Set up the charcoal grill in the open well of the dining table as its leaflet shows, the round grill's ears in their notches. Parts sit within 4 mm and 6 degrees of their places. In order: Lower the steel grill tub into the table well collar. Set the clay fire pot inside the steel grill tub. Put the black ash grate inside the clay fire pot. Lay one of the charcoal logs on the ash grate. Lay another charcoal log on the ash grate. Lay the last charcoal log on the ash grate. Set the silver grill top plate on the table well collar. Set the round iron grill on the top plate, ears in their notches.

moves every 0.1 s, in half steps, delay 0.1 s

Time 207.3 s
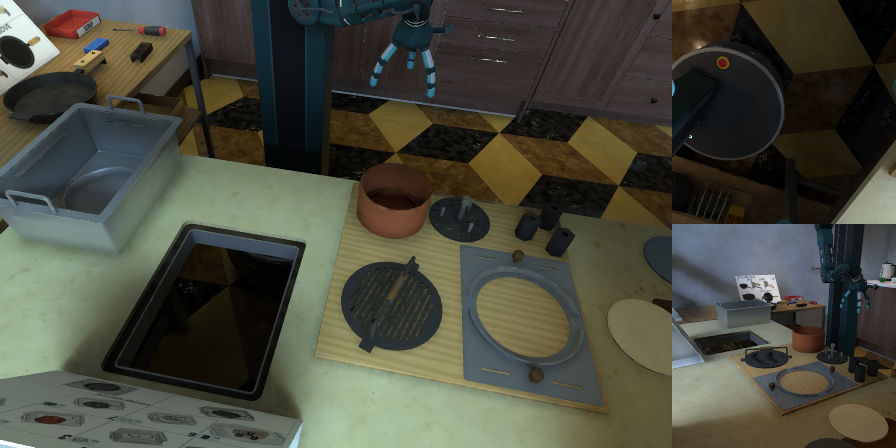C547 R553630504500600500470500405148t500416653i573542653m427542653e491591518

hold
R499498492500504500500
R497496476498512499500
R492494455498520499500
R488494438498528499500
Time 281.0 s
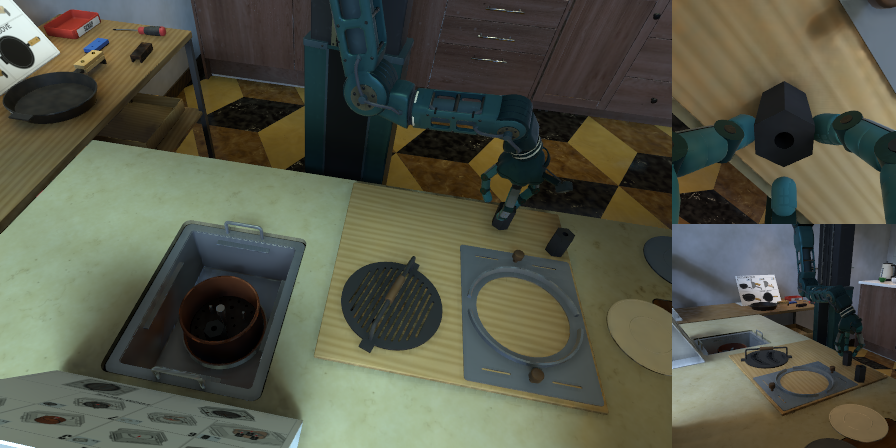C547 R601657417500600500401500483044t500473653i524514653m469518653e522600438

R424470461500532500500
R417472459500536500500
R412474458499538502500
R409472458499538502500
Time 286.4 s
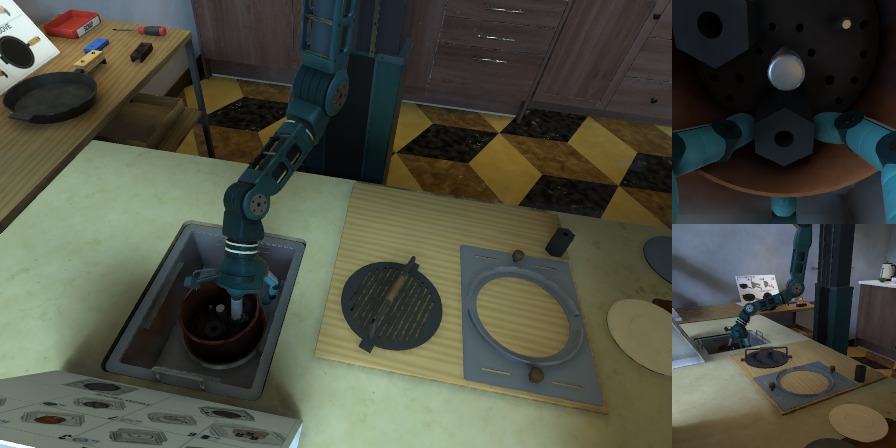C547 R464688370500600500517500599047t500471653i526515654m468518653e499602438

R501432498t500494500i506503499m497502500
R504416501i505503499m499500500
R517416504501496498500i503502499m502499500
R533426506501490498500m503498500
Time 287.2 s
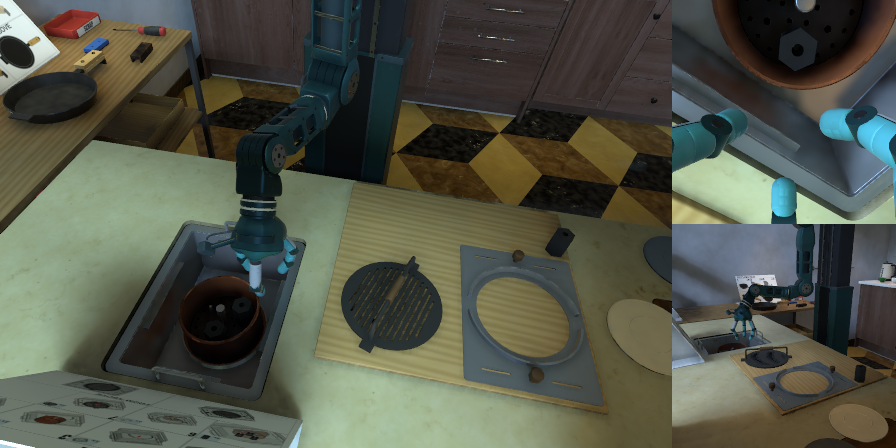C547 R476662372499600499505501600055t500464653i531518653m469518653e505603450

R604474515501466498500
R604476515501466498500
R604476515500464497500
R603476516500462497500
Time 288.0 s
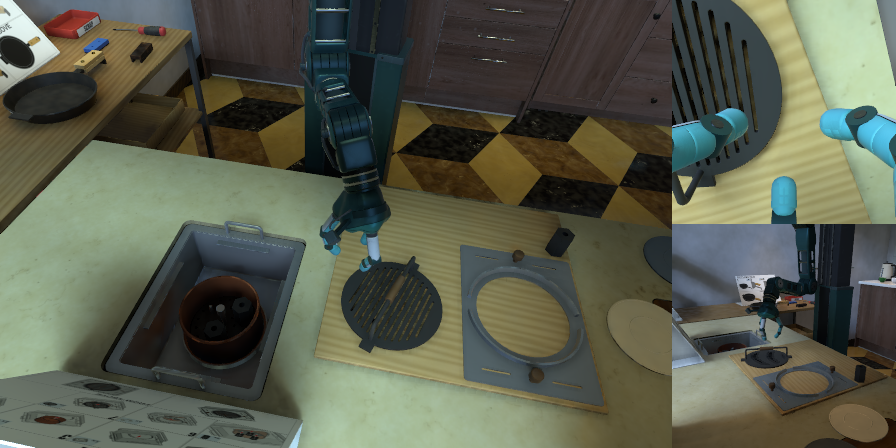C547 R520652379499600500454500589055t500464653i531518653m469518653e501602459

R607492514501464498500
R607496514501464498500
R609498516502464497500
R609498516502466497500
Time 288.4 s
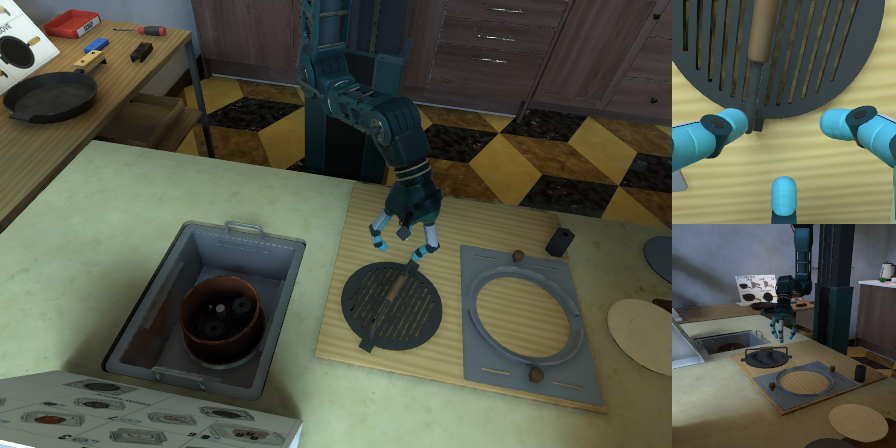C547 R542649383499600499432499573055t500464653i531518653m469518653e499602453

R609498516501468498500
R609498516500470497500
R609498516500472497500
R609498516501474498500
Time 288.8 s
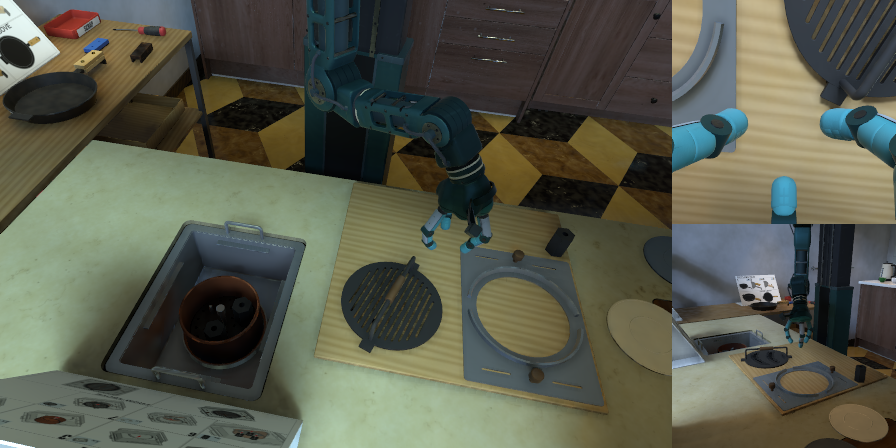C547 R565649386499600500417499555055t500464653i531518653m469518653e506603443

R609498516501474498500
R609498516501474498500
R608498517501476498500
R608498517501478498500
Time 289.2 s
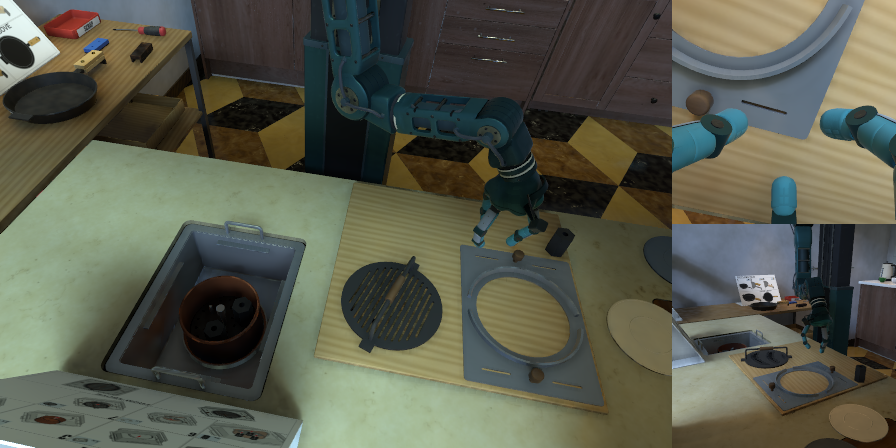C547 R588649389499600500407499538055t500464653i531518653m469518653e519600434

R606498516500478497500
R606496516500478497500
R599496516500480497500
R590498514501484498500
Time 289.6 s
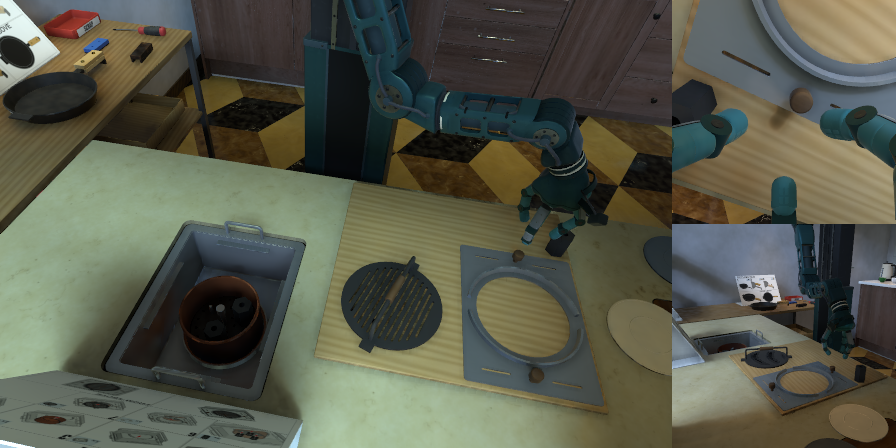C547 R611648393499600500402499522055t500464653i531518653m469518653e536594428

R571498511501488498500
R550498506500492497500
R524498504
R506498502500498500500
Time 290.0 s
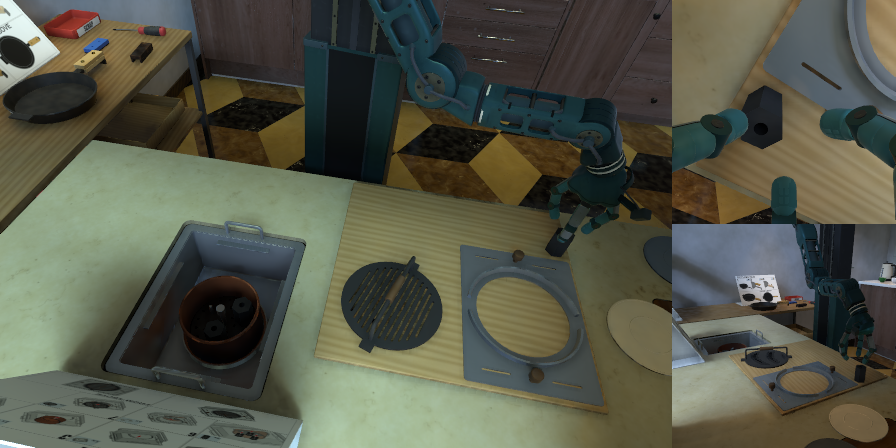C547 R627648395499600500401499513055t500464653i531518653m469518653e550586425

hold
hold
hold
hold
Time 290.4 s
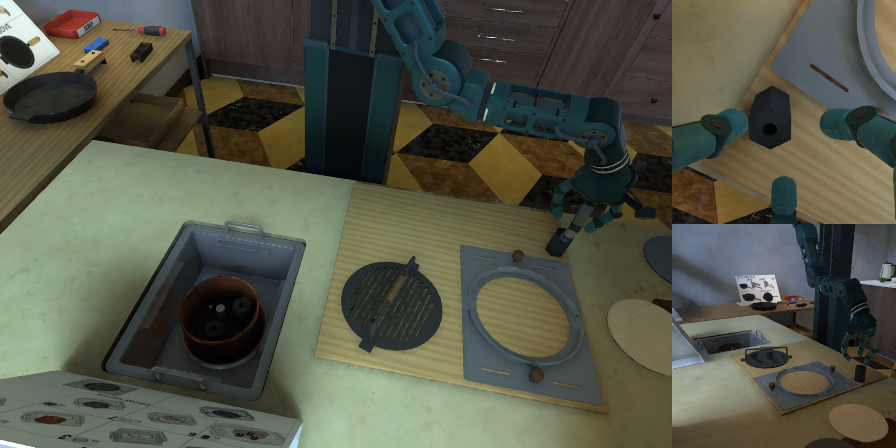C547 R628648396499600500401499512055t500464653i531518653m469518653e551585424

R498516499
R498530499500498497500
R500538497
R501538498
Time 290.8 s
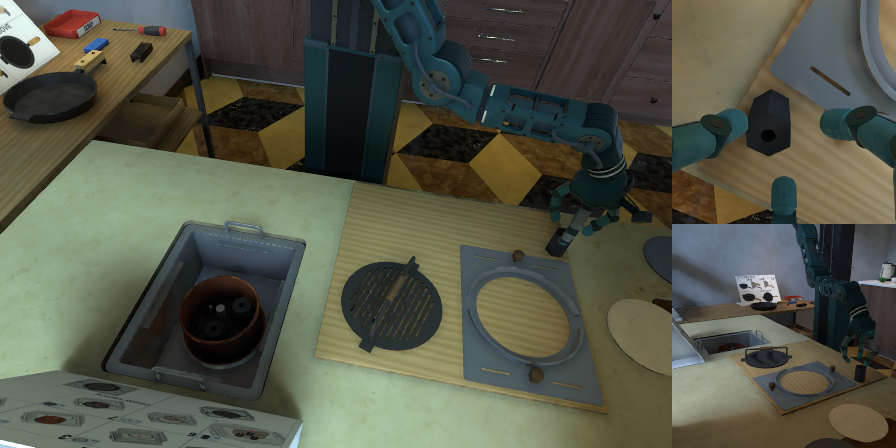C547 R628651395500600500401500511055t500464653i531518653m469518653e551585424

R500534500
R500526500
R500514500500500500500
R500504500
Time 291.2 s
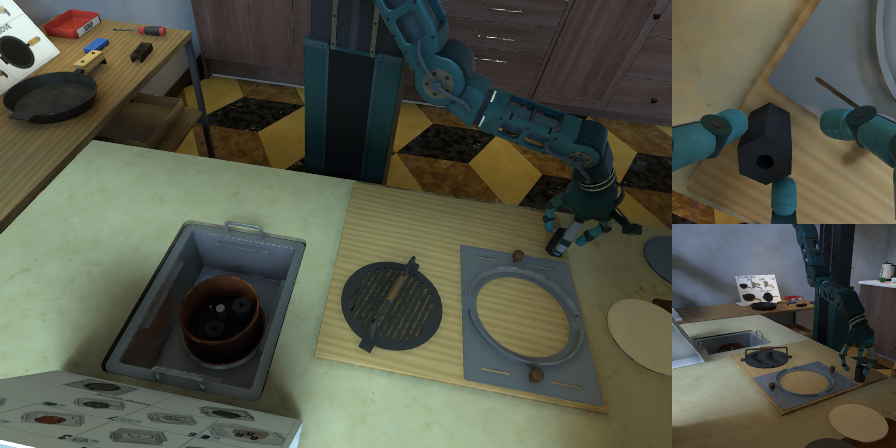C547 R628658395500600500401500511055t500464653i531518653m469518653e552584423

hold
hold
Rt500506500m503498501
hold
Rt500506500m503498500
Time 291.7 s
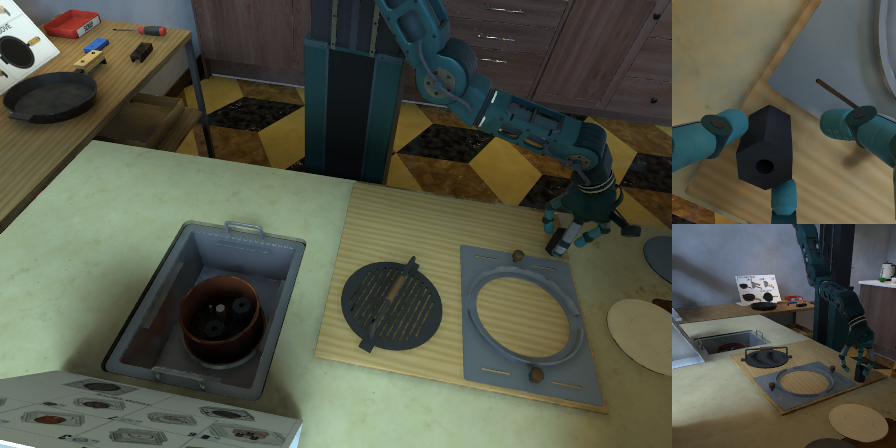C547 R628659395500600500401500511053t500466653i531518653m470517653e552584423

Rt500504500m504498500
Rm504498500
Rm504498500
Rm505497499
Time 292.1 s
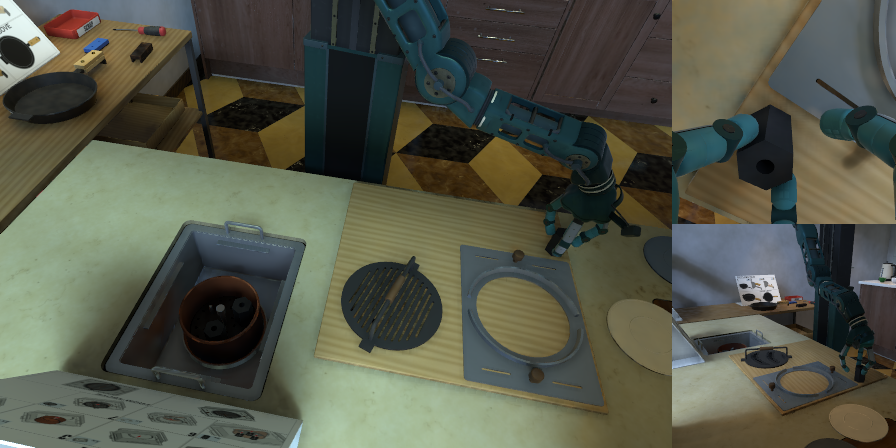C547 R628659395500600500401500511046t500472653i531518653m474515654e552584423

Rt500502499m506497498
Rt500503498m506497498
Rt500504498m506497498
Rt500505498
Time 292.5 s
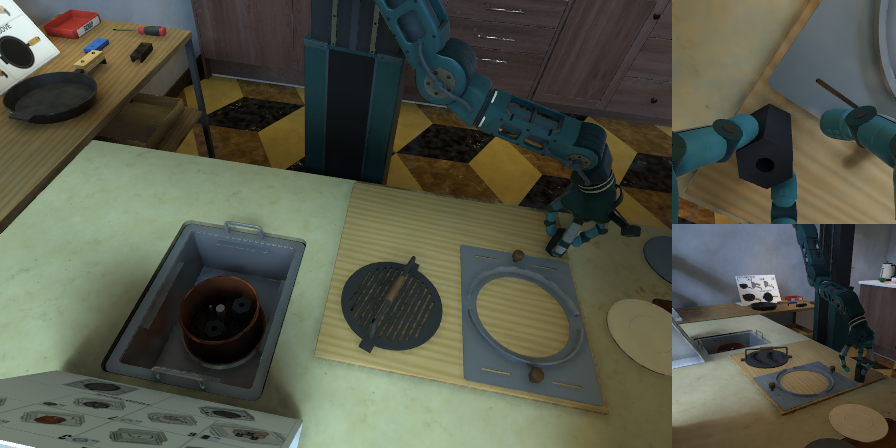C547 R628659395500600500401500511045t500472653i531518653m476514653e552584423

Rt500506498
R499496502
R493484500
R481470499500502500500
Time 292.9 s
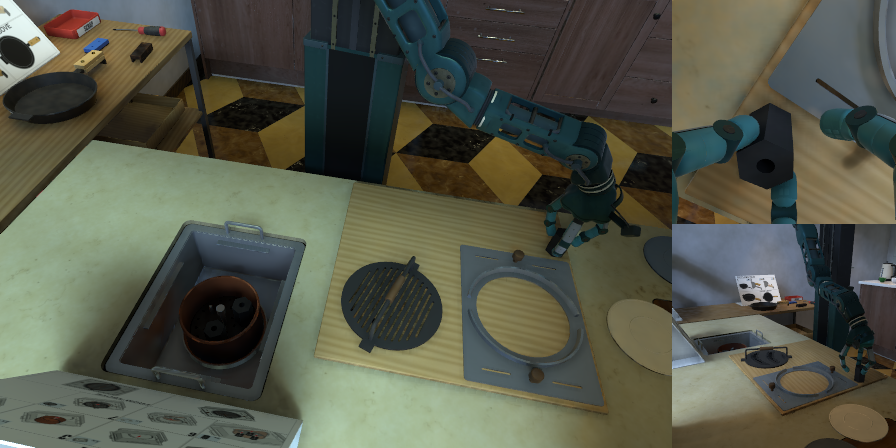C547 R628659395500600500401500511044t500472652i531518653m476514653e552584423

R457460494500506500500
R434454493500510500500
R411458491500514500500
R396468488500516503500
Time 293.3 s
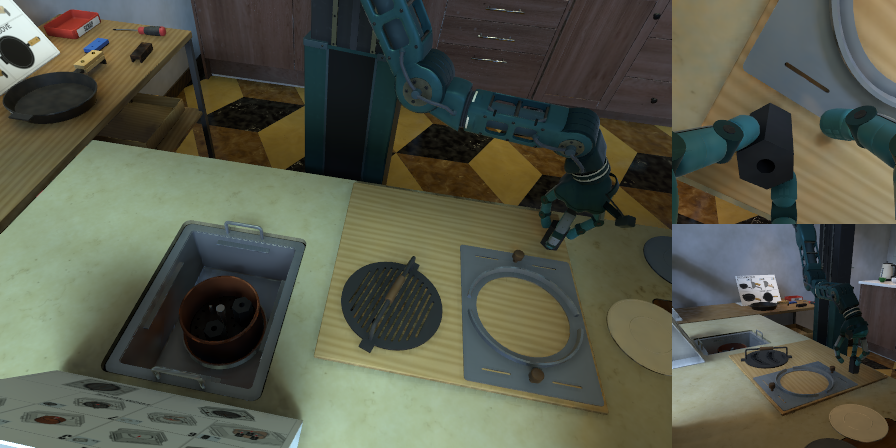C547 R620651394501600500401501515044t500473652i531518653m476514653e543591426

R389478488500518503500
R389484488502520501500
R387488487502520501500
R386488485500520503500
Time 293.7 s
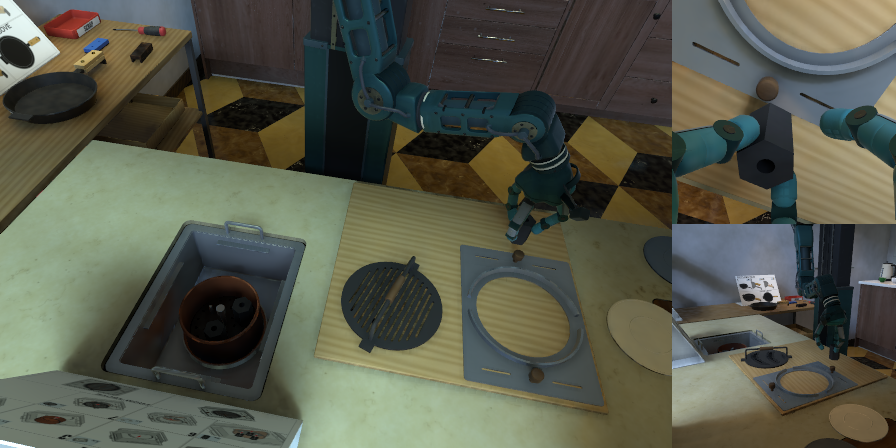C547 R597645392501600500404501528044t500473652i531518653m476514653e525599432

R386488485500522503500
R386488488499524502500
R386490488499524502500
R386490485500526503500
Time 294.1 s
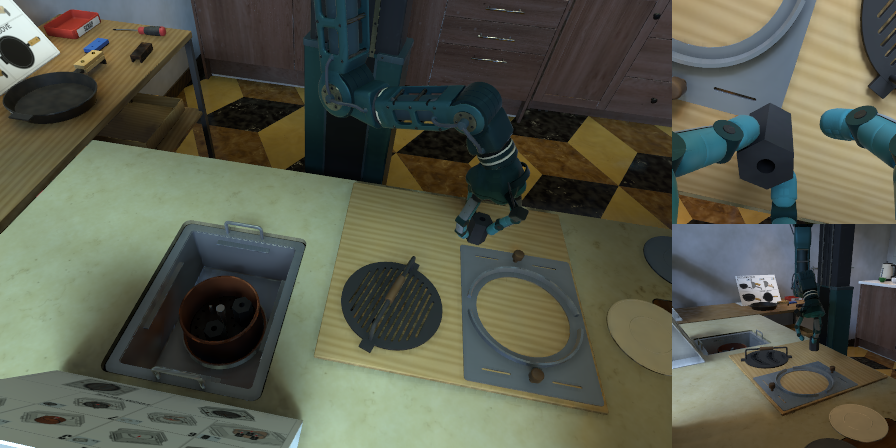C547 R573642389501600500410501543044t500473652i531518653m476514653e509602440

R386492485500528503500
R387494487500530503500
R387498487500534503500
R386502485499536502500
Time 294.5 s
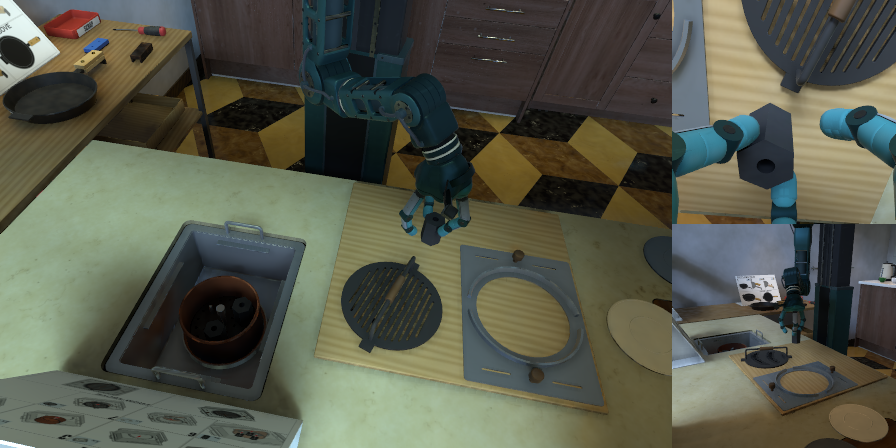C547 R549640387501600500420501560044t500473652i531518653m476514653e500603450

R386508485499536502500
R386514488500538503500
R387518487500540503500
R388520485499540502500
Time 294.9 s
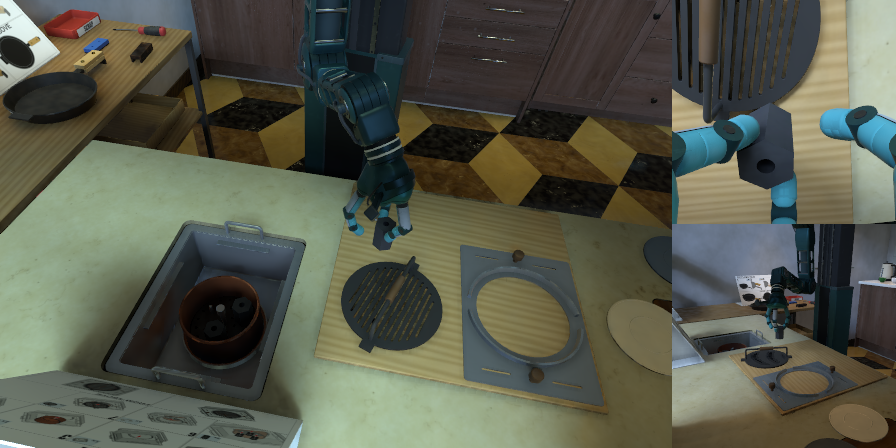C547 R524641384501600500439500579044t500473652i531518653m476514653e500601460

R388520485499540502500
R387520487500540503500
R387520487500538503500
R386522485500536503500
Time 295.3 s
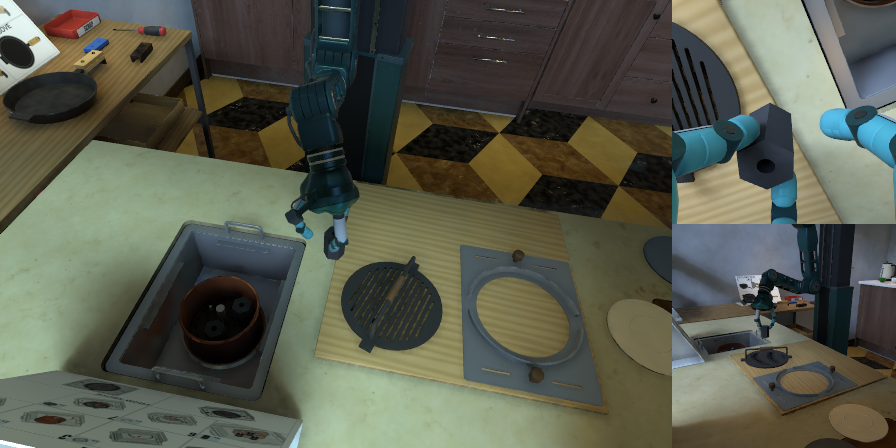C547 R501645381501600500465501594044t500473652i531518653m476514653e506601461

R386522485500534503500
R386520485500532503500
R386520485499530502500
R384520484499528502500
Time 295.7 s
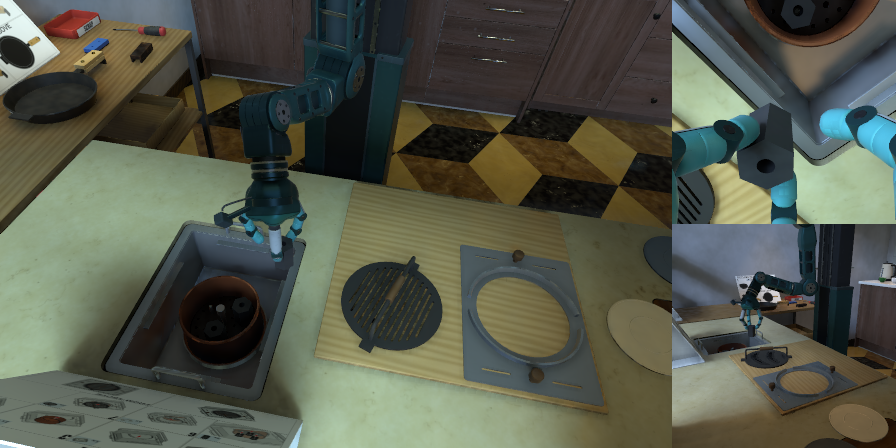C547 R477649379501600500489500599044t500473652i531518653m476514653e507602453

R383520486500528503500
R387520487500524503500
R402526487500520503500
R419532490500516503500
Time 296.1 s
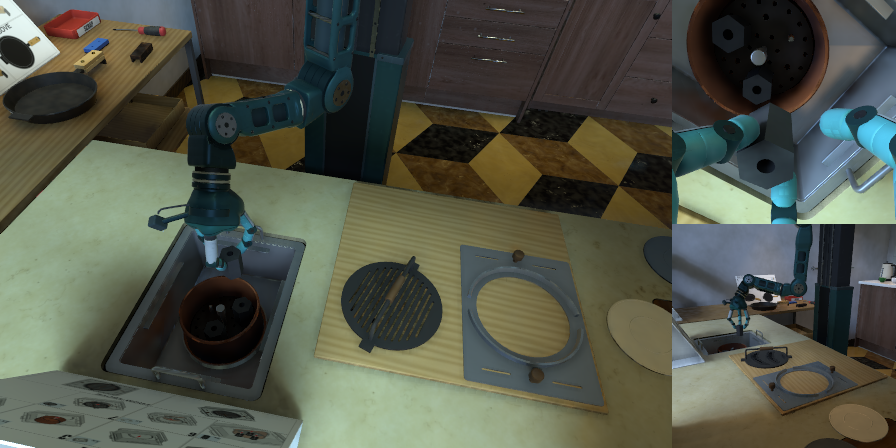C547 R453654376501600500509500600044t500473652i531518653m476514653e499603442

R447548495499512502500
R471558496499506502500
R488554499
R497540500
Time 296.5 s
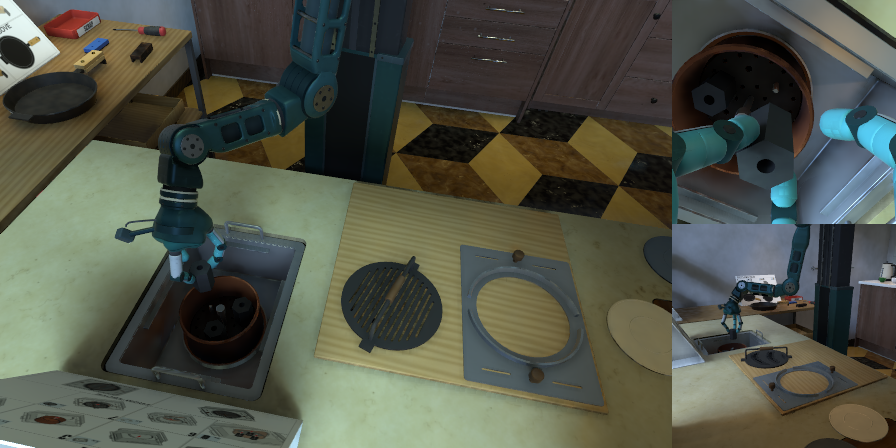C547 R440663375500600500518500598044t500473652i531518653m476514653e493602436

R500522500
hold
hold
hold
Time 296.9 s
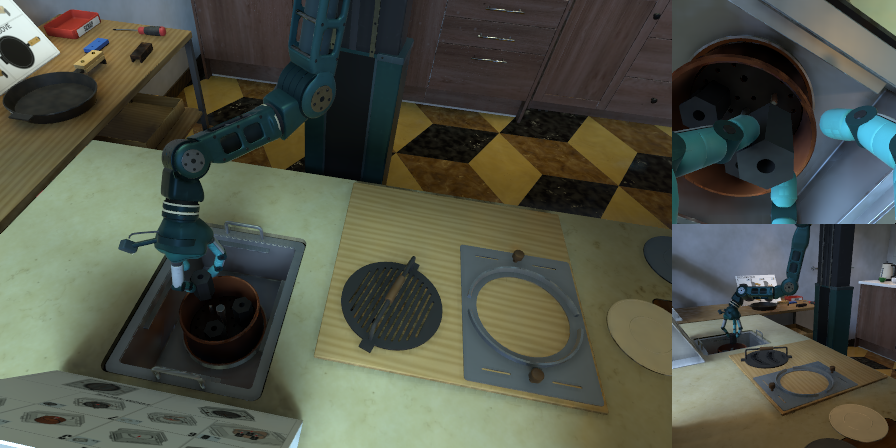C547 R440669375500600500518500598044t500473652i531518653m476514653e492601436

R502522501
R504544501500502500500
R504552501
R502548501
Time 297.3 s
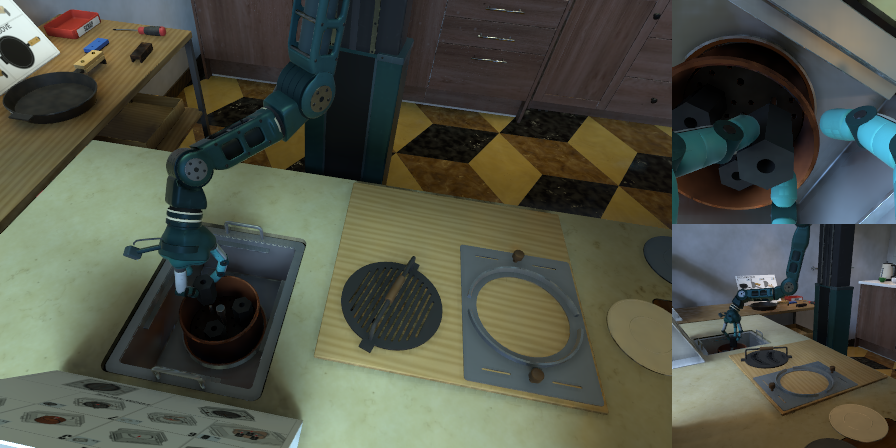C547 R441675375500600500519500598044t500473652i531518653m476514653e492601435

R502540501
R502534501
R500530500
R498528499
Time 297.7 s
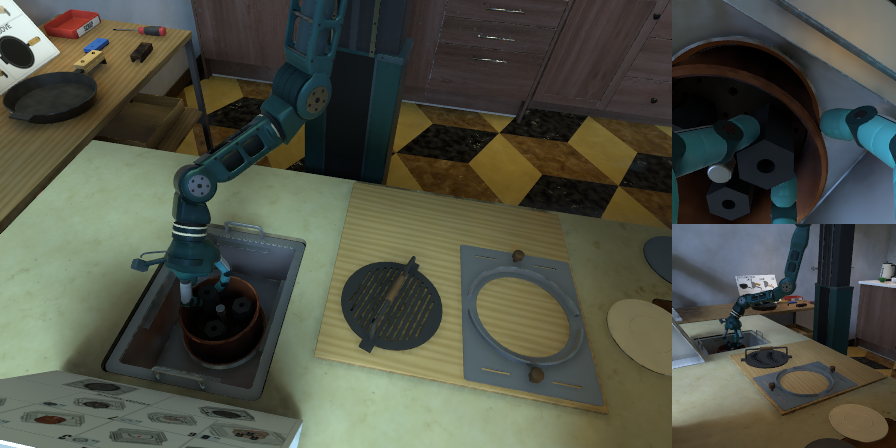C547 R441684375500600500519500598044t500473652i531518653m476514653e490601434

R498526499
R500522500
R500512500
hold
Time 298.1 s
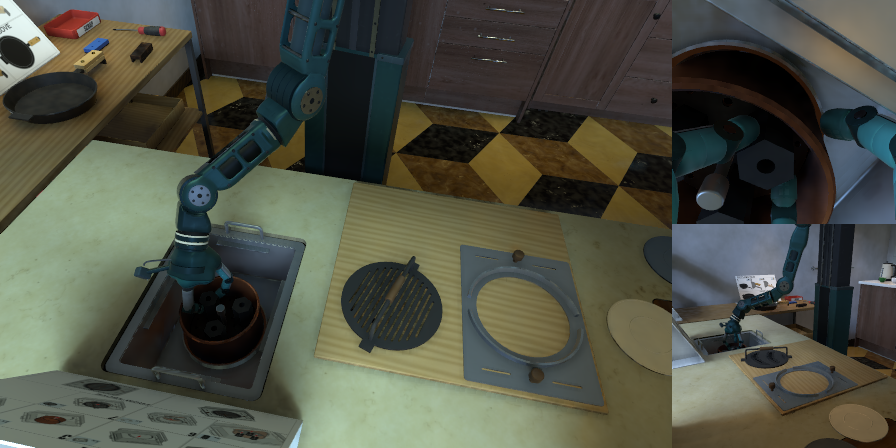C547 R440689375500600500519500598044t500473652i531518653m476514653e487600431

hold
Rt500500501m503498499
R500500500t500500501m501499500
R500498500t500500499m499500500
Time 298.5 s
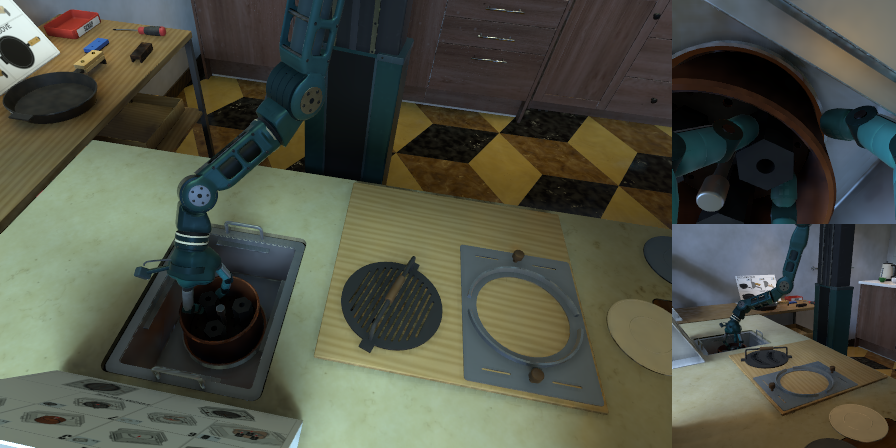C547 R440689375500600500519500598045t500471653i531518653m476514653e487600431

R500496500t500500499i501501500m499501500
R500484500t500499499i502501500m498501500
R500470500t500498500i503502500m498501500
R500458500t500496500i504502500m497502500
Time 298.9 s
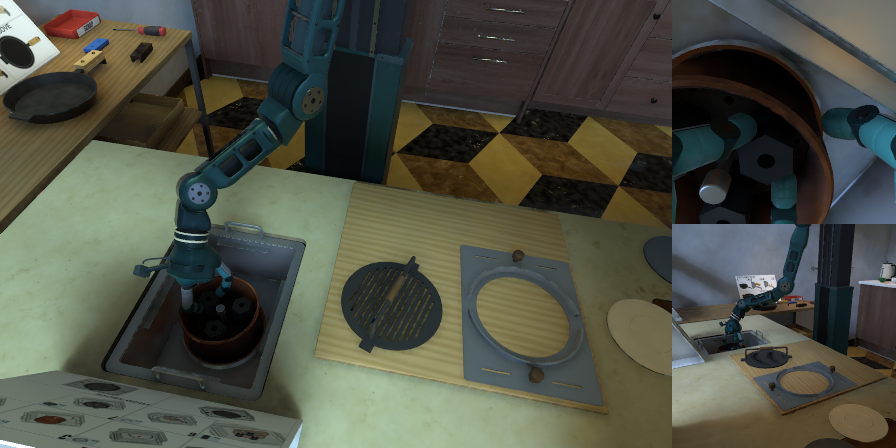C547 R440686375500600500519500598048t500470652i532519653m474515654e488600432

R500454500i502501500
R500460500t500497500i499499500m496502499
R500472500t500498500i497498500
R500486500501500498500i496498500
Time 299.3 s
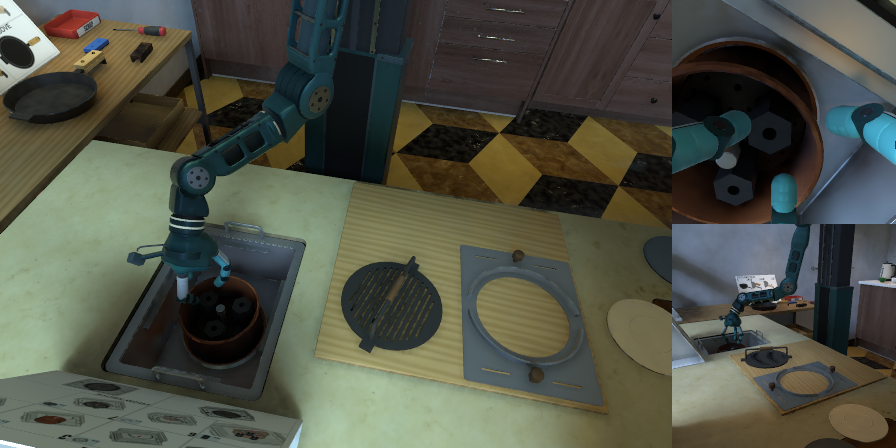C547 R440678375500600500519501598055t500466652i534520653m470517653e491601435

Rt500499500
hold
hold
R503478500t500505500i495497500m505497500
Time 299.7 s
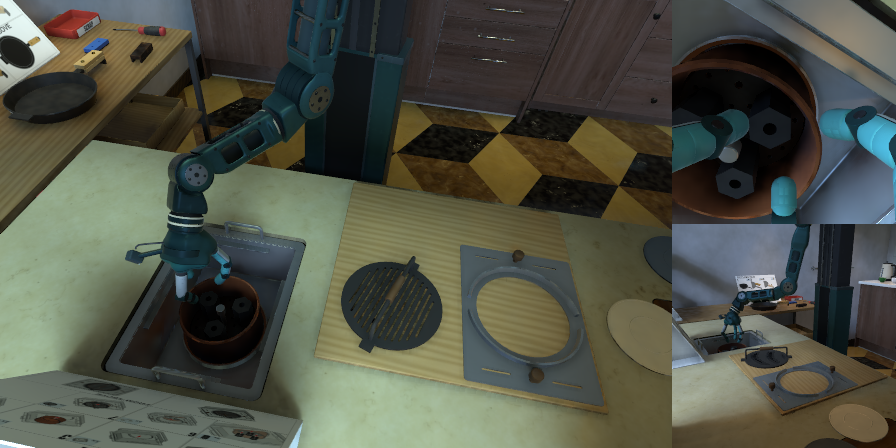C547 R440677375500600500519500598054t500465652i531518653m469518653e491601435

R507456497t500511500i491495500m510494500
R523444492500496500500t500502500i496498499m504498499
R542442486500490500500t500511496i485491494m515491494
R569450478500484500500t500504500i497498500m503498500
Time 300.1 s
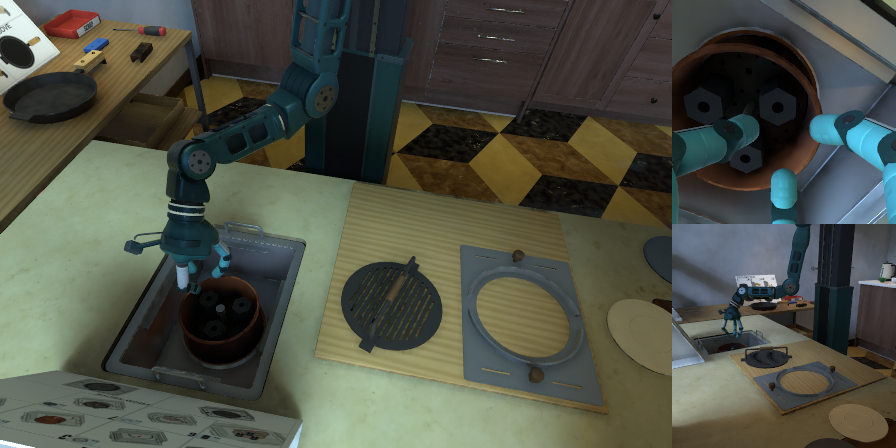C547 R444667374500600500517500599039t500472652i524514652m476514652e493602436

R590462470500480500500t500502501i499499501m502499501
R601470468501476498500t500498501i501500501m499500501
R603472468501476498500t500511495i485491493m515491493
R603472468501476498500t500501501i500500501m499500501
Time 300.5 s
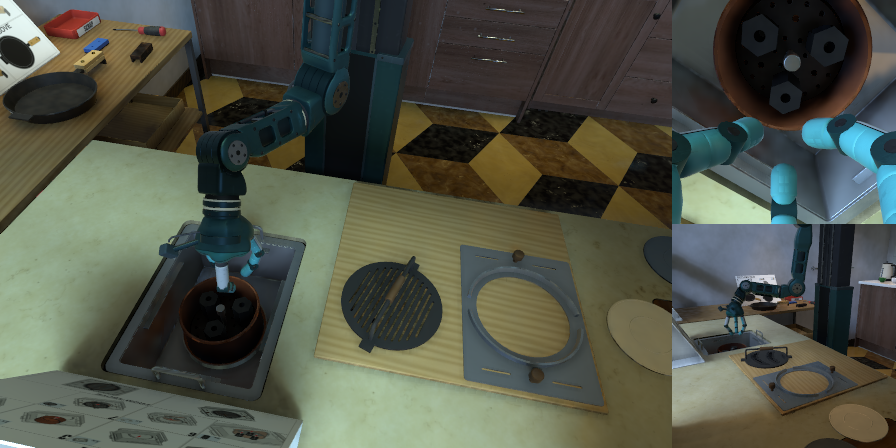C547 R463659367499600500501500600028t500476652i519511651m481511651e499602440

R603472468500474497500t500504499i496498498m504497498
R602470466498474499500t500495503i508505504m492505504
R603470465498474499500
R603472465501474498500
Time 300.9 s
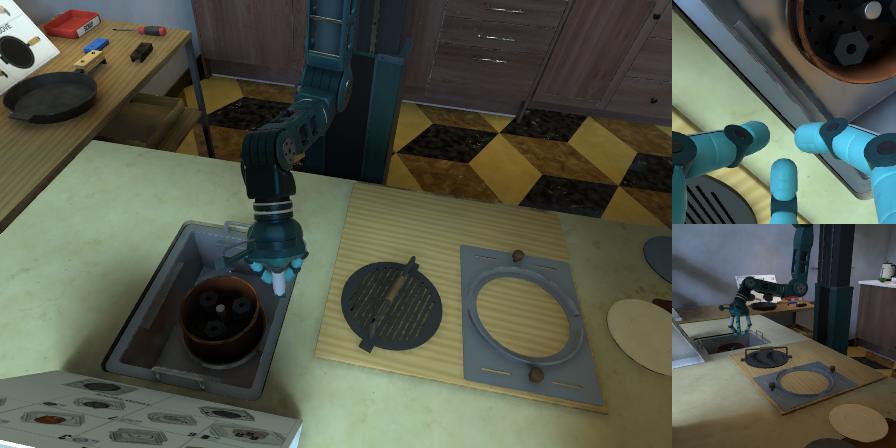C547 R485653360499600500482500598023t500479652i517510651m483510651e501603441

R603472465500474497500
R602472466500476497500
R602472466500476497500
R603470465501478498500
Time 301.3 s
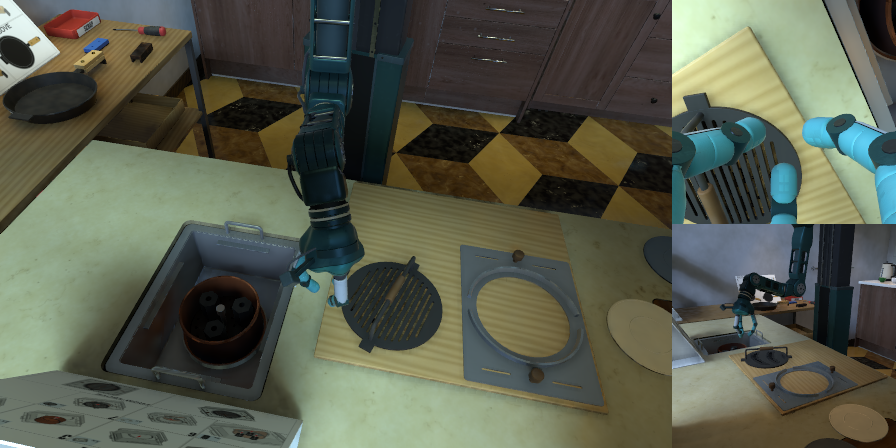C547 R507647353499600500464500593030t500477653i520512653m480512653e503602435

R605470466501478498500
R603470468498478499500
R602472466498480499500
R602472466501482498500
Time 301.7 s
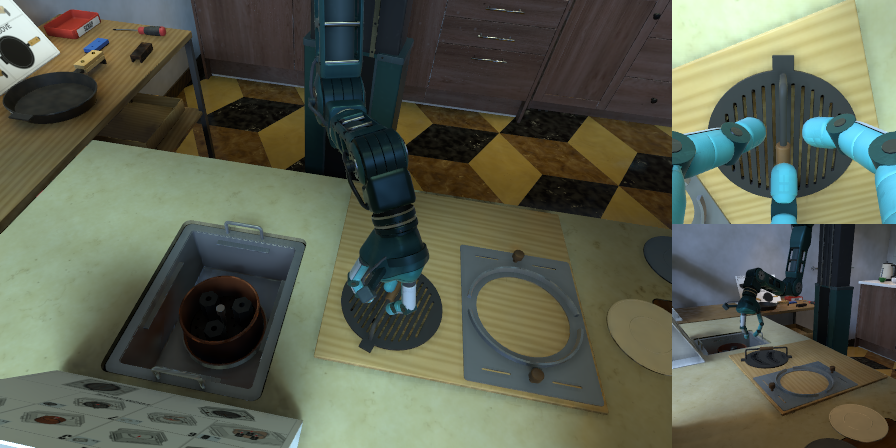C547 R529640346499600500450500586030t500477653i520512653m480512653e507600425

R602470466501482498500
R603470468500482497500
R605470466498482499500
R602472466498484499500
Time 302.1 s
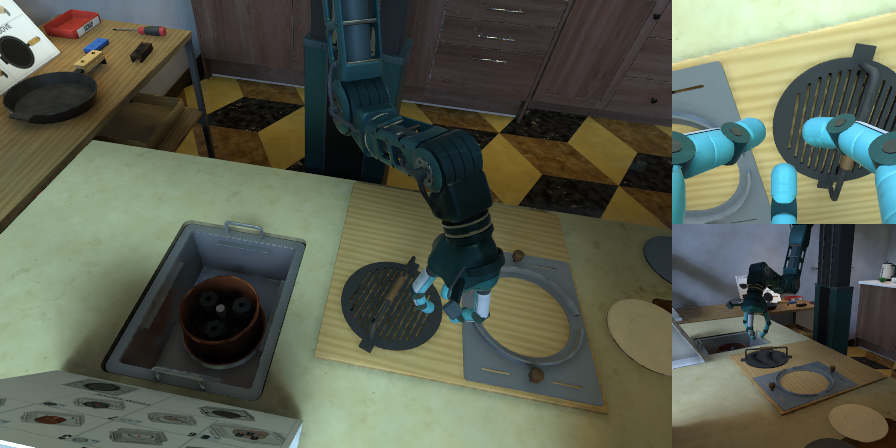C547 R552634339500600500438500579030t500477653i520512653m480512653e516595413

R602472466500486497500
R602470466501486498500
R602470466500486500500
R598472469498488499500
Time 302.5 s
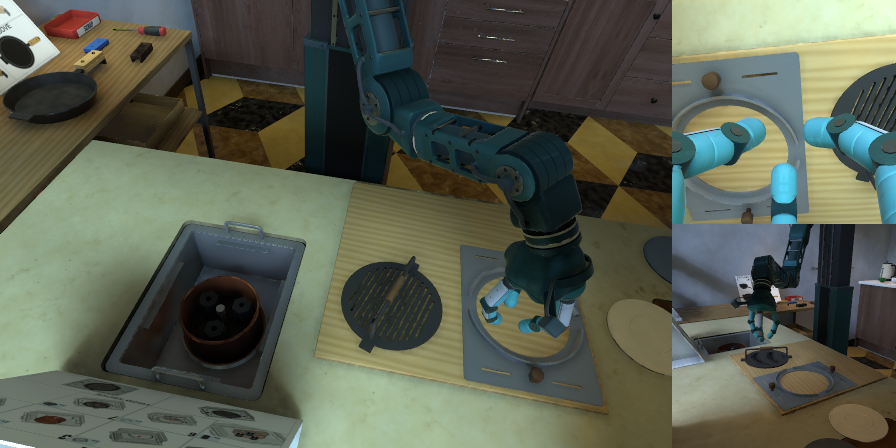C547 R574628331499600501430499571030t500477653i520512653m480512653e528586401

R588474472498490499500
R569478478498492499500
R548484485498494499500
R523492492500496497500
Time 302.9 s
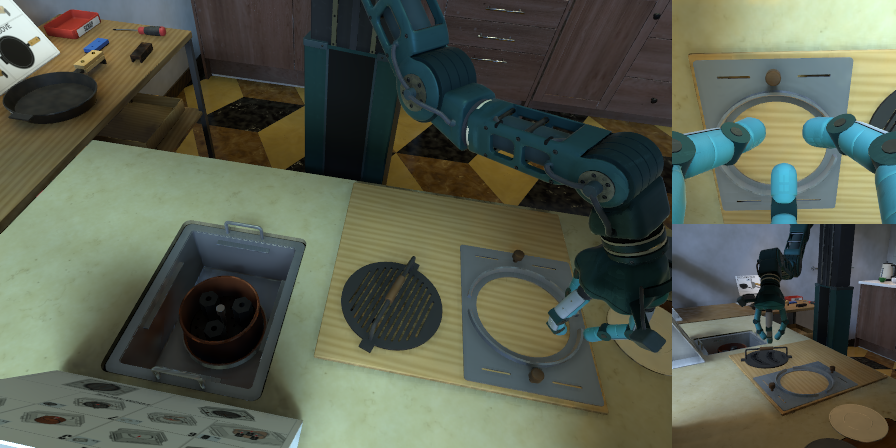C547 R591623326499600500425499566030t500477653i520512653m480512653e540573392

hold
hold
hold
hold
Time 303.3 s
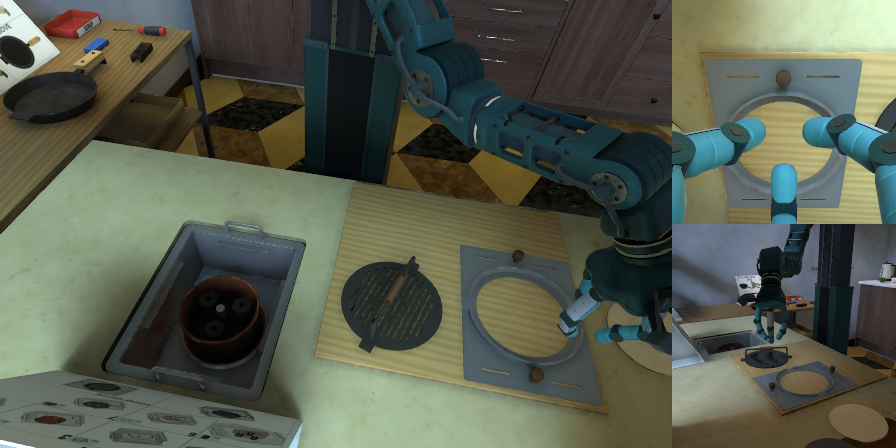C547 R593623325500600500424500565030t500477653i520512653m480512653e542570390

R502508501e502510501
R502522501e502524501
R500538500e500538500
R498548499e500544500
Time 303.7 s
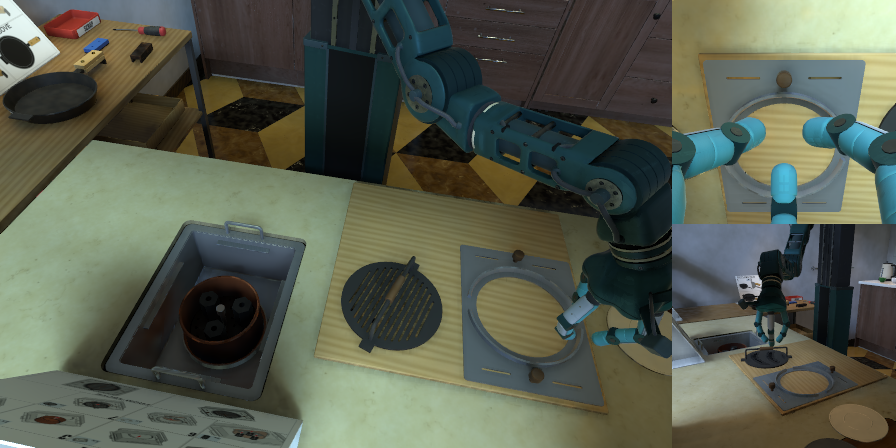C547 R593626325500600500424500565030t500477653i520512653m480512653e542573390

R498556499e499546502
R500550500e499544502
R499544502e500542500
R500540500e500540500
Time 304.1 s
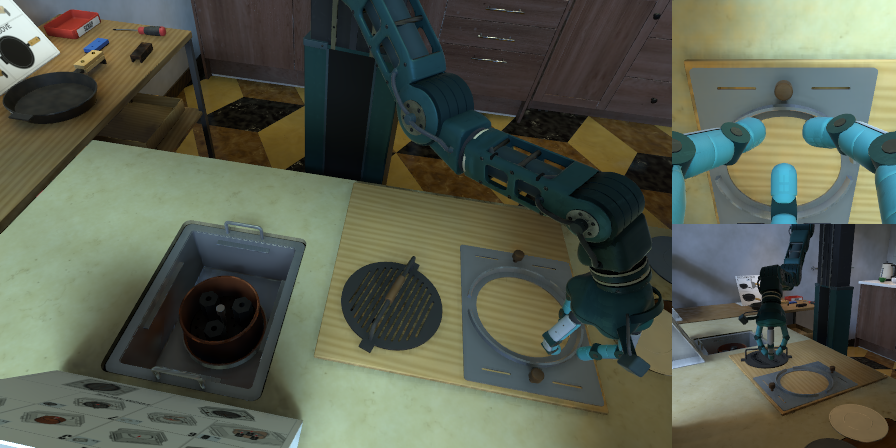C547 R593637325500600500424500565030t500477653i520512653m480512653e542582391

R500540500e500542500
R500540500e502544501
R500542500e502544501
R500536500e500542500
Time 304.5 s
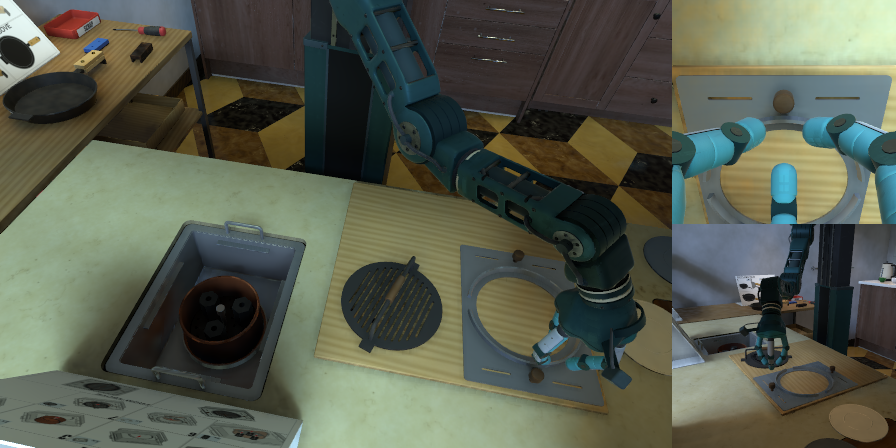C547 R593646325500600500424500565030t500477653i520512653m480512653e542591390

R500524500e500536500
hold
R500500500
hold
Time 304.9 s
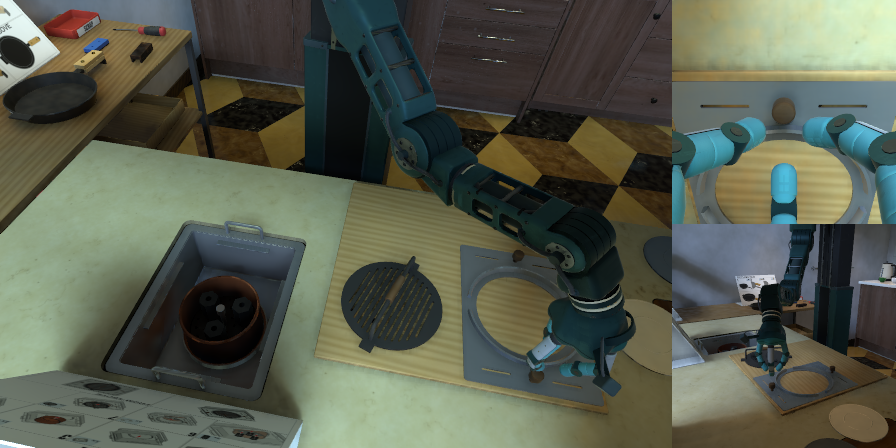C547 R593650325500600500424500565030t500477653i520512653m480512653e542598390

hold
hold
R500516500
R500534500
R500546500
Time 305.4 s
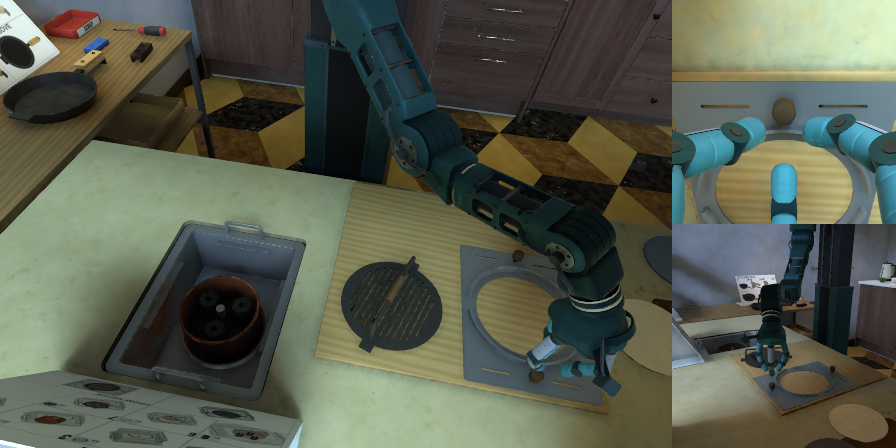C547 R593651325500600500424500565030t500477653i520512653m480512653e542598390

R500548500
R500544500
R500538500
R500532500
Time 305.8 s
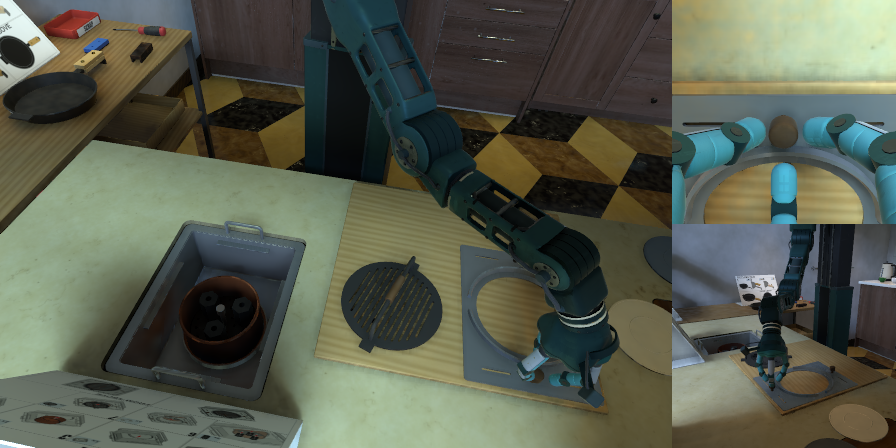C547 R593661325500600501424500565030t500477653i520512653m480512653e542598390

R499526502
R499516502
hold
R499508502
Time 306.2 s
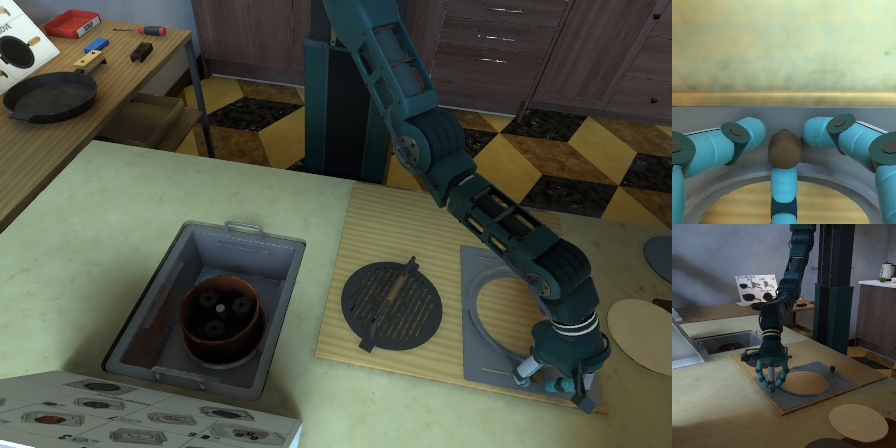C547 R593666325501600500424500565028t500477653i520512653m482510651e542597390

Rm495503502
hold
Rt500503500i497498500m499501502
R499508504t500506500i495497500m501499502
R500510503m502499501
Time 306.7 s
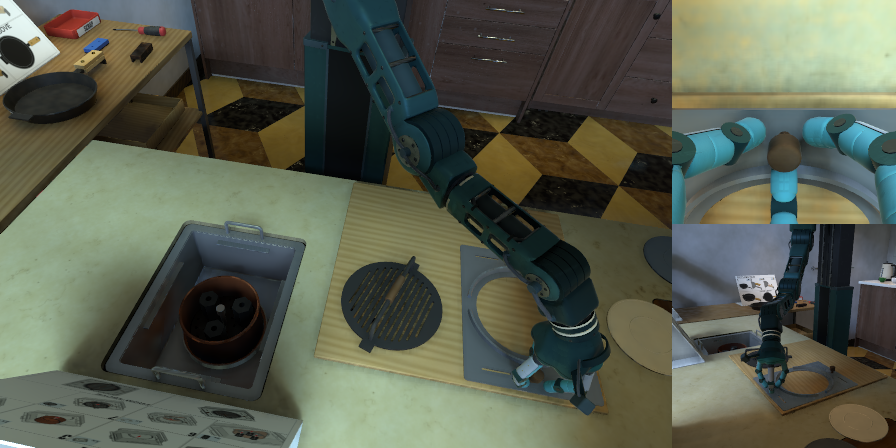C547 R593666325501600500424500565026t500478653i520511653m483510651e542596389

Rt500506500i495497500m498501501
R499508502t500501500i499499500m499501501
Rt500511495i486492492m512493494
Rt500521488i474485482m524486485
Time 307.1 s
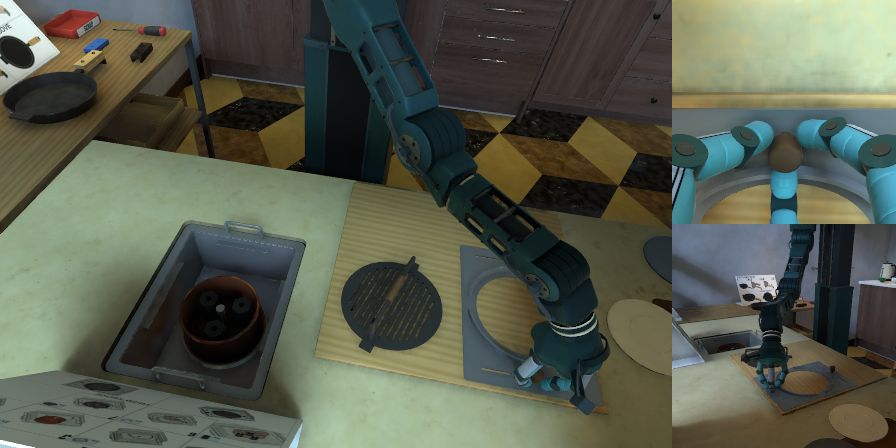C547 R593666325501600500424500565019t500483653i516509653m485509651e542596389

R499508502t500527482i466481472m532482475
Ri467481473
Rt500526484m530483477
Rt500525484
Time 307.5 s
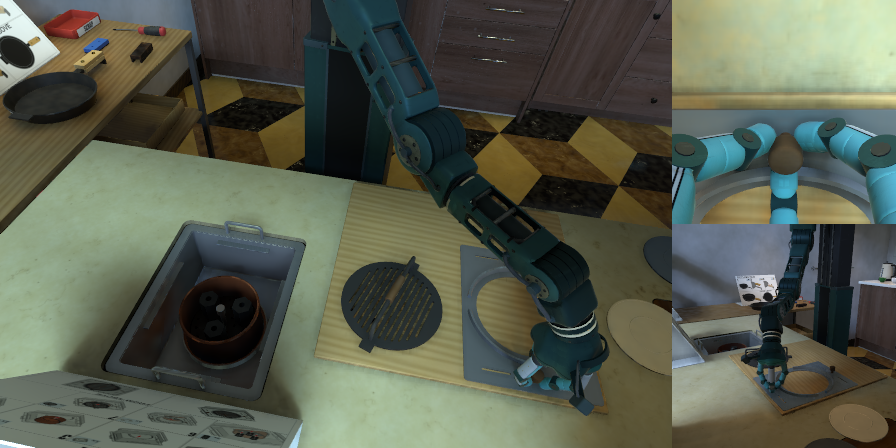C547 R593667325501600501424500566014t500485651i515508652m487507650e542596389

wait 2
R497490498496500502500
R496474495490500503500
R498452489483498503500
R498434489480498503500
